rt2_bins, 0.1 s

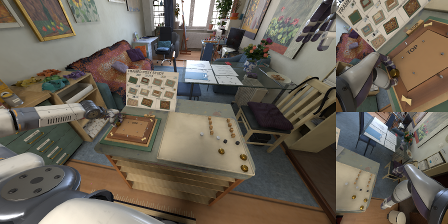R 590 -161 543, 0 0 -100, 100 0 0, 96, tips 15 -12 123, 21 106 124, 4 106 125, -13 107 122, -28 104 102. L 443 544 59, -1 0 -100, -99 -16 1, 29, tips 15 -25 124, 24 -69 126, 7 -69 125, -10 -40 66, -21 -39 59. Base. Head 25 41. Camera 126 35 596, 68 32 -66, 42 -91 0

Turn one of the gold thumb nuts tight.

0 128 128 128 128 128 128 0 128 128 128 128 128 128 128 128 128 128 128 128 128 128 128 128 128 128 128 127 155 178 128 128 128 128 128 128 128 128 128 128 128 128 128 128 128 128 128 128 128 128
